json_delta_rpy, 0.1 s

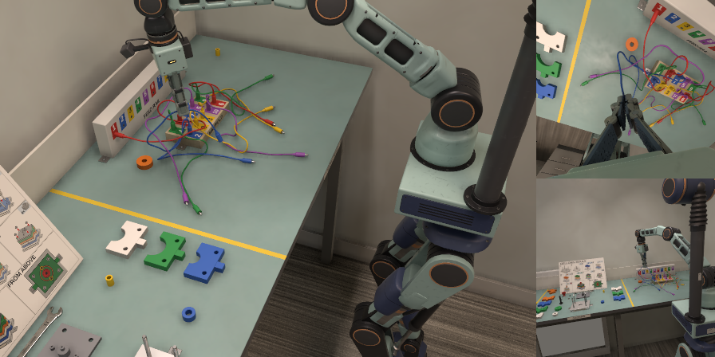R 619 168 1126, -8 -8 -99, 65 -76 1, 2. Base. Camera 27 1138 1928, 27 -69 -68, -93 -36 0

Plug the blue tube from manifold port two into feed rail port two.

{"arm": {"grip": 0.00}}
